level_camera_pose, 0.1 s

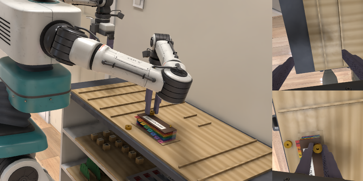R 117 530 1215, 0 100 0, 93 0 36, 23. L -114 446 1537, 0 100 0, 59 0 -81, 128. Base. Camera 1399, 4 35 94, 99 -11 0
R529633554500600500593500536023 L471612634500600500559500419128 B500500500

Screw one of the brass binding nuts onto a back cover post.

R529633554500600500594500535038
